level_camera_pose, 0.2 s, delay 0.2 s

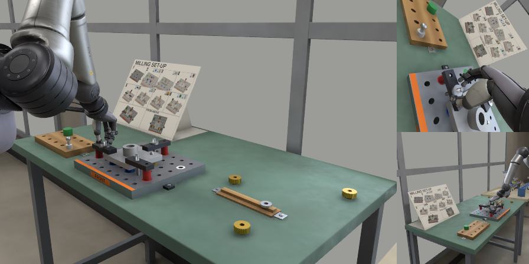R -278 340 1052, 0 100 0, 26 0 96, 33, tips 13 17 104, 20 64 105, 5 62 105, -8 34 55. Base. Camera 421, 0 28 96, 100 0 0
R430585513500600500526500596033t500500500i500500500m500500500r500500500 B500500500

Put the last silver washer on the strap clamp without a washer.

R434579511500600500528500596033t500499500i500499500m500501500r500500501
